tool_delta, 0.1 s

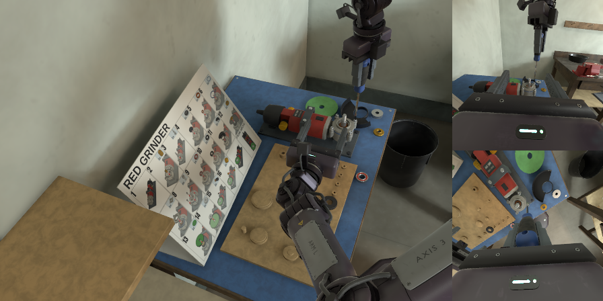R 266 672 794, 3 100 -6, 83 0 56, 33. L 154 706 658, 43 -1 90, 90 0 -43, 75. Base. Camera 898, -9 75 66, 99 12 0

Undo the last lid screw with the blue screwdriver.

R500499500503500558468 L500500500 B500500500
